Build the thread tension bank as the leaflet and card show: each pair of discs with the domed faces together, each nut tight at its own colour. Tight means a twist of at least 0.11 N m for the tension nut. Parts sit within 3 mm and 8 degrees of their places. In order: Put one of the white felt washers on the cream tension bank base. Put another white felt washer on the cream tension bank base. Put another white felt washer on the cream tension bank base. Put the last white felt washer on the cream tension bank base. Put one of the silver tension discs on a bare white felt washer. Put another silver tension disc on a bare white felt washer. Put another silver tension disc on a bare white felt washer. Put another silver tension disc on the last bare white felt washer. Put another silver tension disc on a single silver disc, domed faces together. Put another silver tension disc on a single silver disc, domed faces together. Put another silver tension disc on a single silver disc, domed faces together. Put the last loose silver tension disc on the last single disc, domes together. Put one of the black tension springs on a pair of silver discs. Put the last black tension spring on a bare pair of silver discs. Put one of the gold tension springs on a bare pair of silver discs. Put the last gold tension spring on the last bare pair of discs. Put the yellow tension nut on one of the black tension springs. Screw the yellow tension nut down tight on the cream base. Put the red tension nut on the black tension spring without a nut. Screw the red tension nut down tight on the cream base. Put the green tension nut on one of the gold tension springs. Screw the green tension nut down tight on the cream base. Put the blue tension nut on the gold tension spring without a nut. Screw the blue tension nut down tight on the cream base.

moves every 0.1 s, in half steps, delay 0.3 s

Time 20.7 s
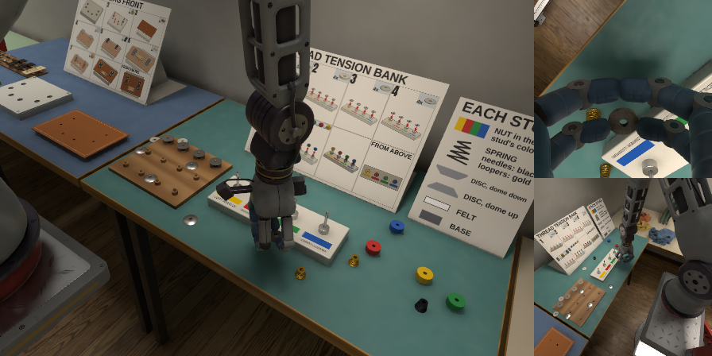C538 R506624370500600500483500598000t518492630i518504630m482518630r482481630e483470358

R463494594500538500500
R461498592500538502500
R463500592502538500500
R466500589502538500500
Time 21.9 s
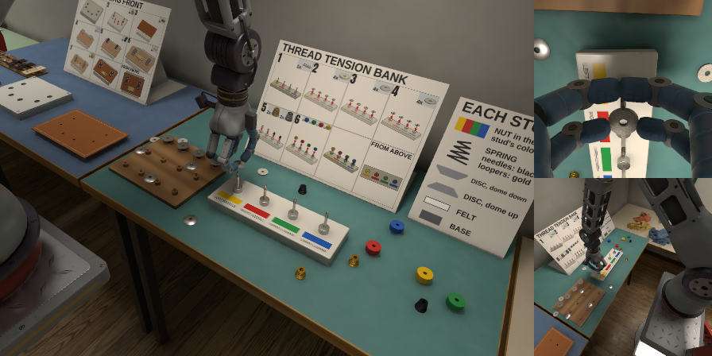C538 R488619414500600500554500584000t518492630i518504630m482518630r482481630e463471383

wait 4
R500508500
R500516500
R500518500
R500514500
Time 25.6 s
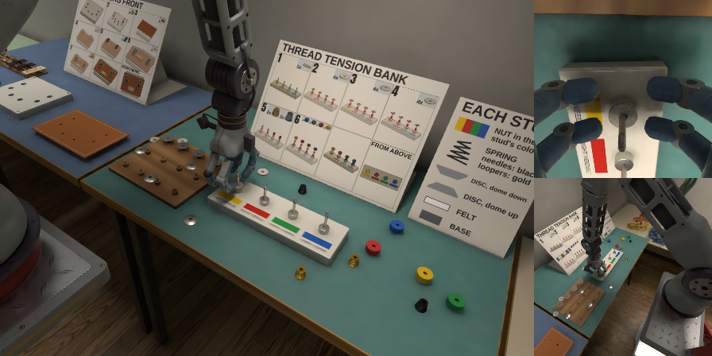C538 R488628414500600500554500584035t518475631i518526631m482526631r482474631e466477387

R549466548500528502500
R556484553500534500500
R558504555500536500500
R556520553500536500500
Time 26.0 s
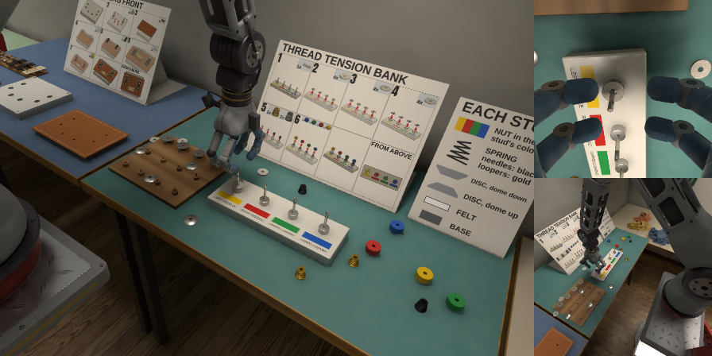C538 R494618420500600500564500577035t518475631i518526631m482526631r482474631e465473384

R547542546500536500500
R534558534500536498500
R520562520500536498500
R507554509500534498500
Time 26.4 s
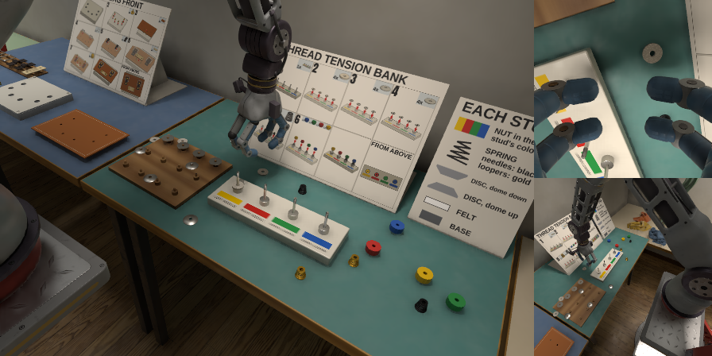C538 R505621431499600500582501557035t518475631i518526631m482526631r482474631e470482388

R500540502500530500500
R498528502500524500500
R498514500500514500500
hold
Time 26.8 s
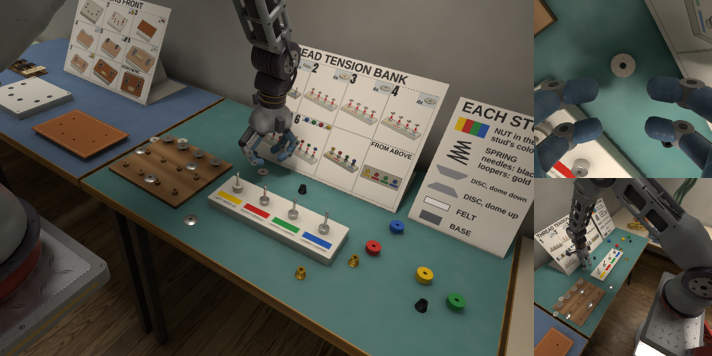C538 R508632434500600500593500538035t518475631i518526631m482526631r482474631e474492393

hold
hold
R500508498
R500518496
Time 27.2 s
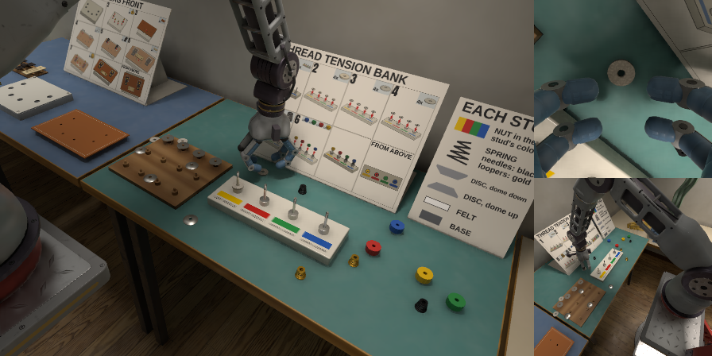C538 R507635434499600500596501530035t518475631i518526631m482526631r482474631e474493394

R500530498
R500534500
R498534500
R500526500
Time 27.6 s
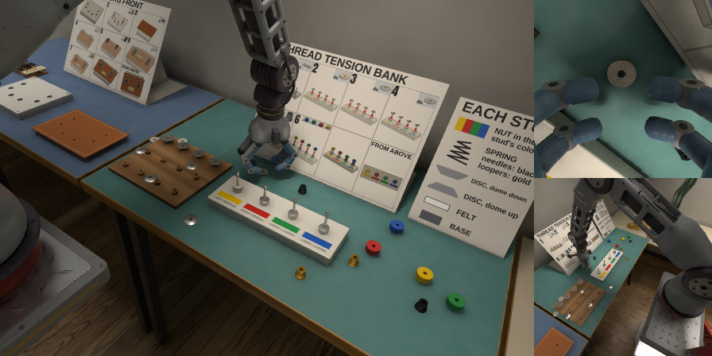C538 R507639433499600500595501530035t518475631i518526631m482526631r482474631e475496395

R500514500
hold
hold
Rt500502500i500498500m500498500r500502500
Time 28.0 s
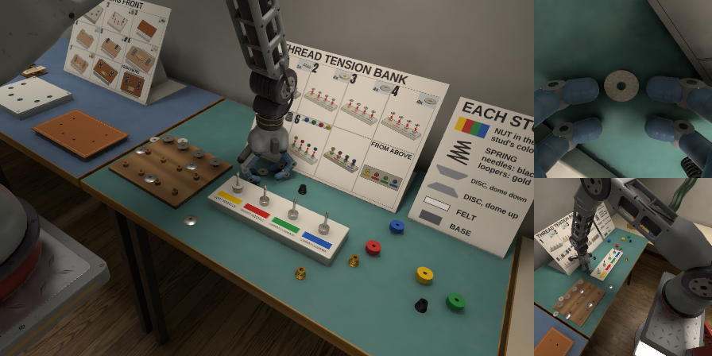C538 R507643434499600500595501530035t518475631i518525631m482525631r482474631e476500396

Rt500506500i500495500m500495500r500505500
R500500500500500498500i500495500r500505500
Ri500495500m500495500r500505500
Rt500502500i500495500m500495500r500505500
Ri500495500m500495500r500505500
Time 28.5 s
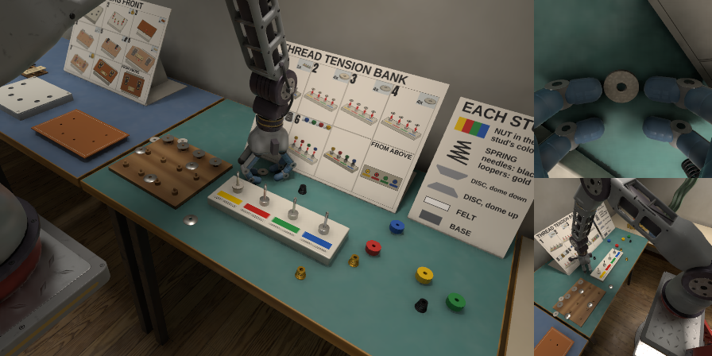C538 R507643433500600500595500530026t518480631i518522631m482522631r482478631e476500396

Rt500497500i500499500m500495500r500505500
Rm500495500r500505500
Rm500495500r500505500
Ri500501500m500495500r500505500
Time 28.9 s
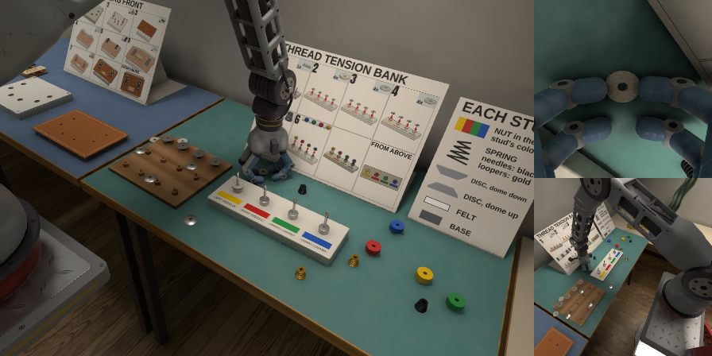C538 R507643433500600500595500530022t518480631i518519631m482516631r482484631e476500396

Rm500495500r500505500
Rm500495500r500505500
Rm500495500r500505500
Rt500503500i500499500m500497500r500503500
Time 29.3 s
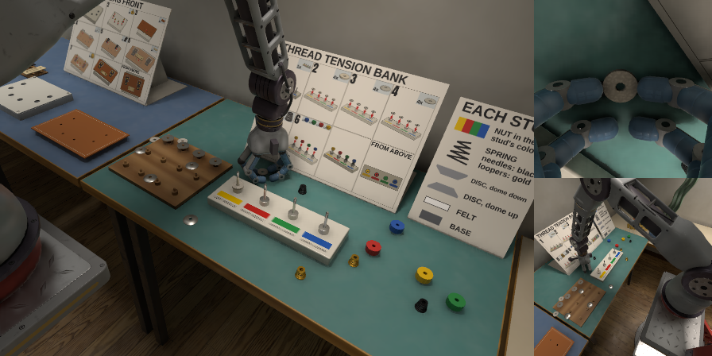C538 R507643433500600500595500530025t518478631i518519631m482510631r482490631e476500396

Rt500506499i500495498m500497498r500503498
Rt500505500i500498500m500498500r500502500
Rt500503499i500499499m500498499r500502499
Rt500504498i500495498m500496498r500505498
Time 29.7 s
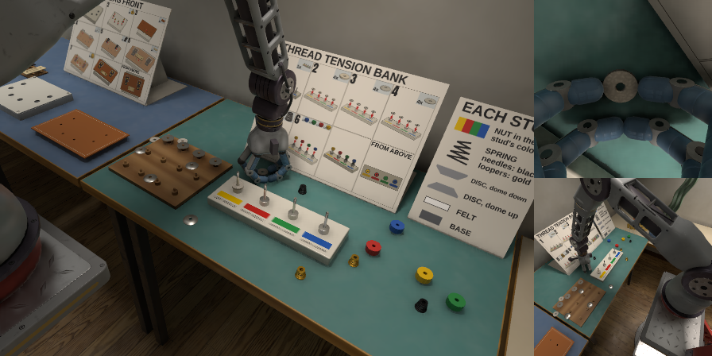C538 R507643433500600500595500530022t518481631i518518631m482507631r482493631e476500396

Rt500505497i500494497m500494496r500506496
hold
hold
R500496500
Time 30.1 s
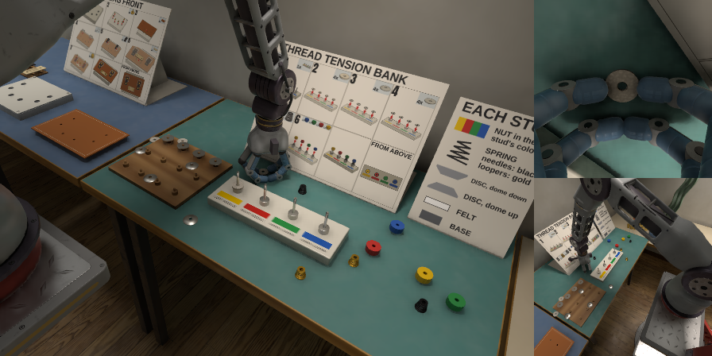C538 R507643433500600500595500530021t518482631i518518630m482506631r482494631e476499396

R500486500
R500472500
R500458498500498500500
R503440492500492500500
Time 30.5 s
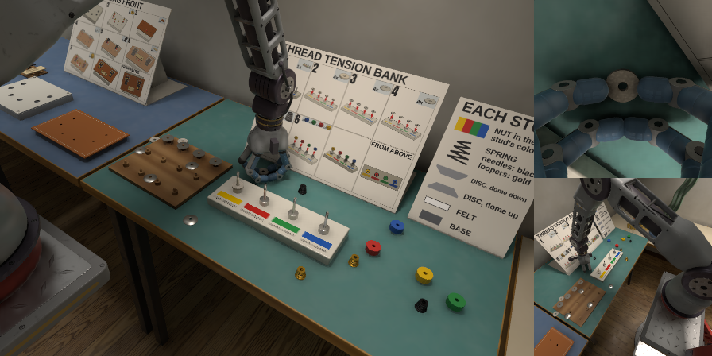C538 R507642433500600500595500530021t518482630i518518631m482506630r482494630e476498396

R504428484500482502500
R504426468500472502500
R504434450500466500500
R506452432500464500500
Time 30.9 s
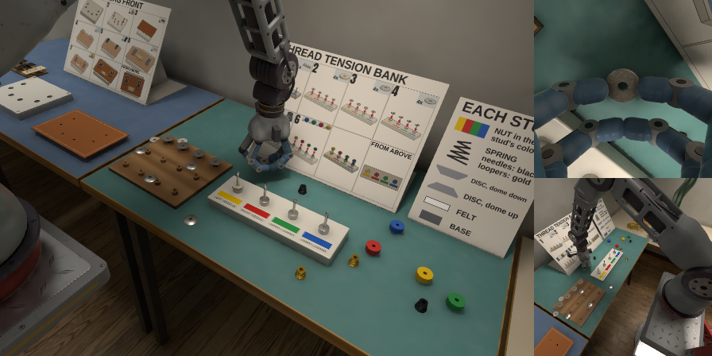C538 R508628431500600500592500538021t518482630i518518631m482506630r482494630e474489391

R505472420500464500500
R506488414500464500500
R503496418500464500500
R504500430498464502500
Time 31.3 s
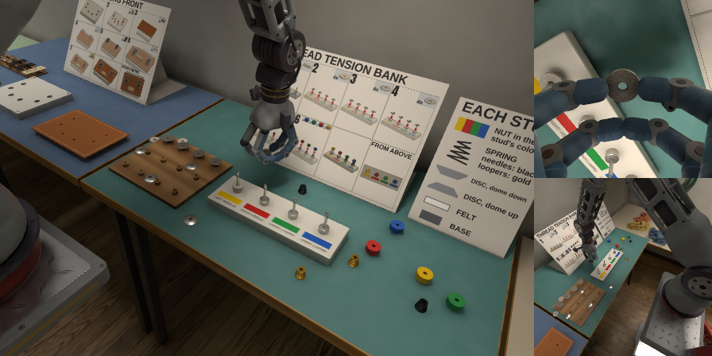C538 R509620419500600501581499558021t518482630i518518631m482506630r482494630e473478382

R504500444498464502500
R505500460500470500500
R501500474500476500500
R502500486
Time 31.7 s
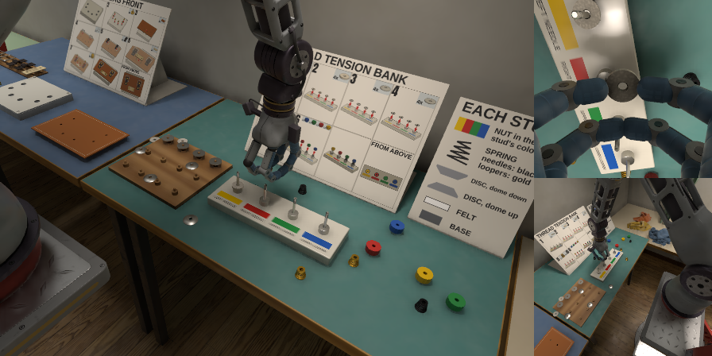C538 R510619403500600500563500578021t518482630i518518631m482506630r482494630e476473374

R500500496498496500500
hold
R500500502500500500500
hold
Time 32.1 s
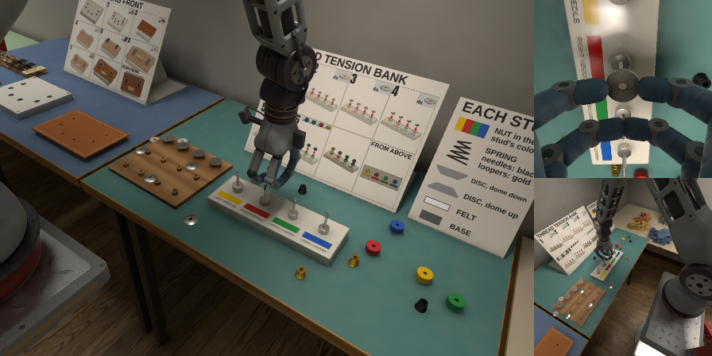C538 R510619400500600500554500584021t518482630i518518631m482506630r482494630e477473372

hold
R498508498
R498516496
R498518496
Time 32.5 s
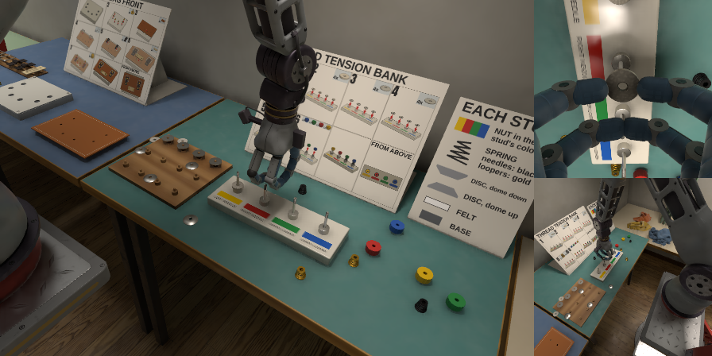C538 R510619400500600500554500584021t518482630i518518631m482506630r482494630e477473372

R500516498
R500512500
R500512502
R500516500
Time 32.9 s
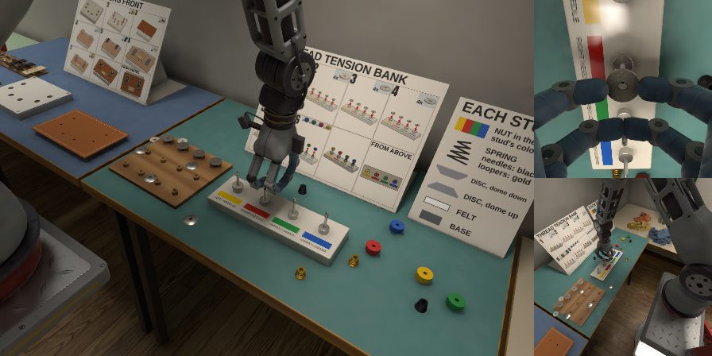C538 R510623399500600500554500584020t518482630i518518631m482506630r482494630e478475373

R500520500
R500524500
R500528500
R500530500
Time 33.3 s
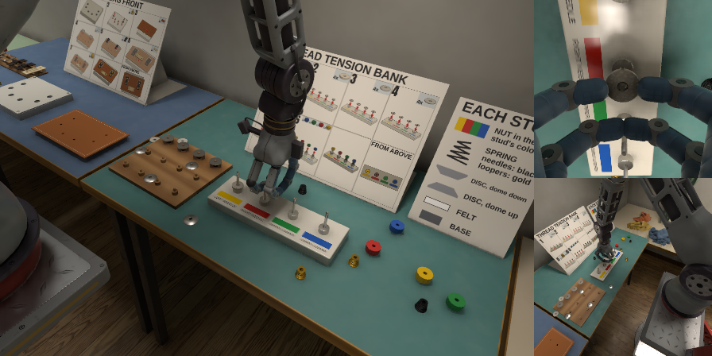C538 R510626399500600500554500584020t518482630i518518631m482506630r482494630e480477374

R500528500
R500520500
R500514500t500503499i500495498m500496498r500504498
R500506500t500501499i500498499m500499499r500501499
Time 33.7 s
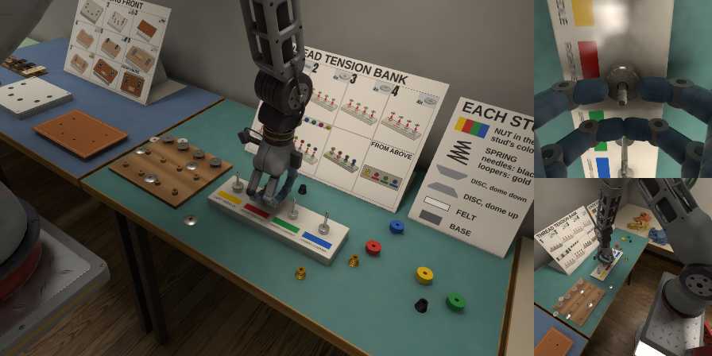C538 R510632399500600500554500584020t518482630i518518631m482506630r482494630e482482377

Rt500499500i500501500m500501500r500499500
hold
Rt500499500i500502500m500501500r500499500
Rt500497500i500504500m500506500r500494500
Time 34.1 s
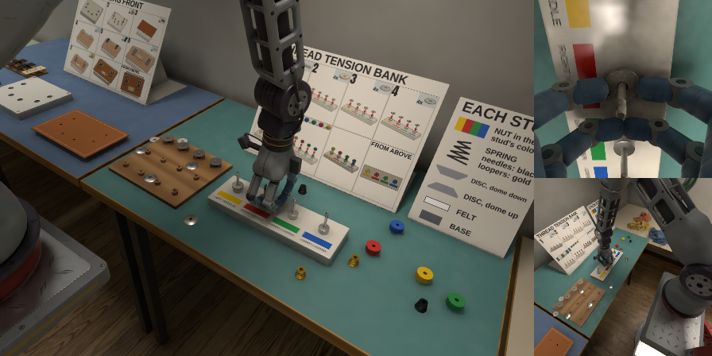C538 R510634399500600500554500584021t518482630i518518631m482507630r482493631e483483377

Rt500495500i500507500m500513500r500487500
Rt500492501i500509500m500515500r500484500
Rt500494500i500508500m500513500r500487500
Rt500497500i500504500
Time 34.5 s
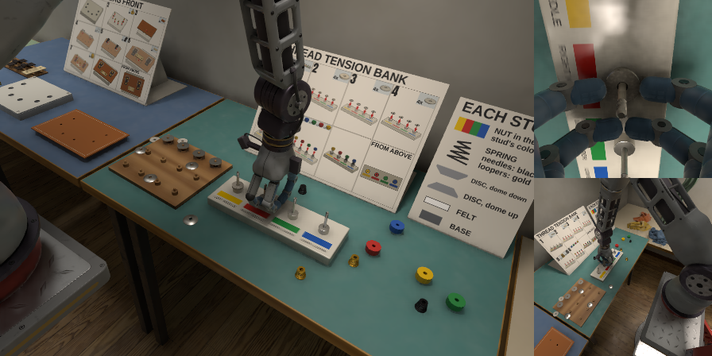C538 R510634399500600500554500584028t518479630i518522631m482513630r482488631e483483377

Rt500501500i500501500
Ri500499500
Rt500501500i500498500
Ri500497500
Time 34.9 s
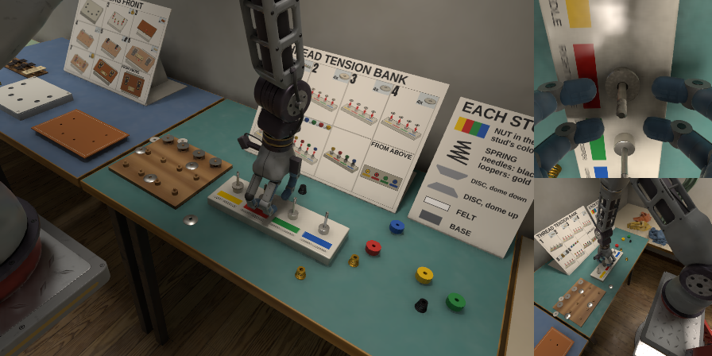C538 R510634399500600500554500584039t518474631i518529631m482525630r482475631e483483377

Ri500497500
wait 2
R500486500
R500468500
R498448502
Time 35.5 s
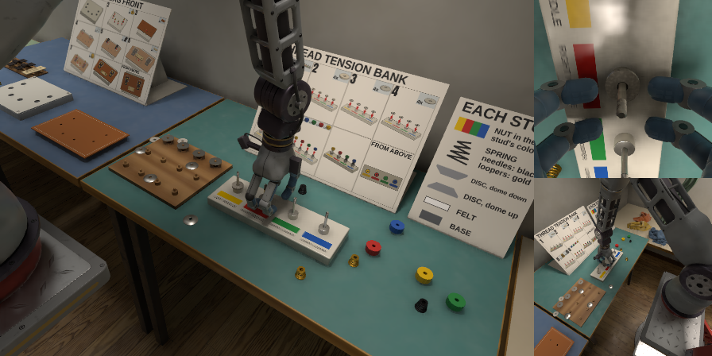C538 R510634399500600500554500584036t518474631i518526631m482525630r482475631e483483377

R491440507
R468442529
R444456550
R428472564500502500500
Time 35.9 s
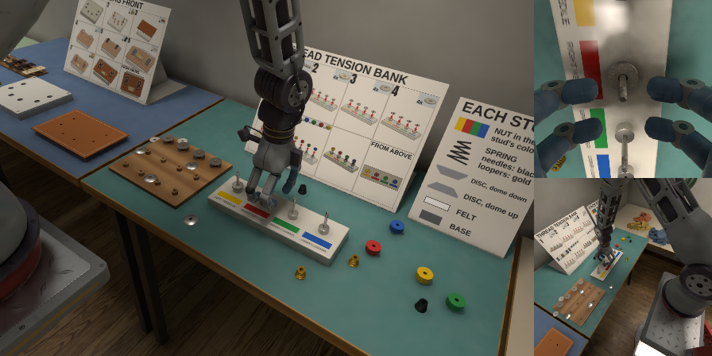C538 R509624400500600500554500584035t518474631i518526631m482525630r482475631e478476374

R424484568
R421494569500502500500
R422498567
R422500567500502500500
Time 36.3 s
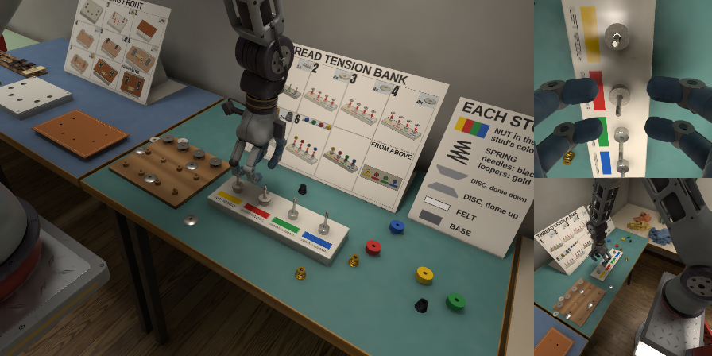C538 R498617410500600500555500584035t518474631i518526631m482526630r482475631e466470380

R424500568
R423500570500502502500
R421500569
R421500569502502500500
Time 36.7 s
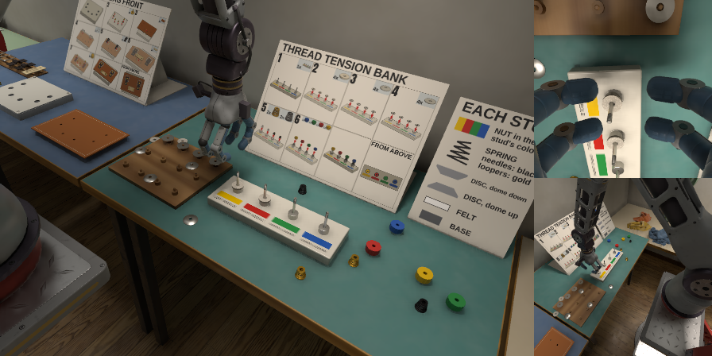C538 R481617425501600500556500583035t518474631i518526631m482526630r482475631e455471388

R422500567502504500500
R424500568
R424502568
R421502569500502500500
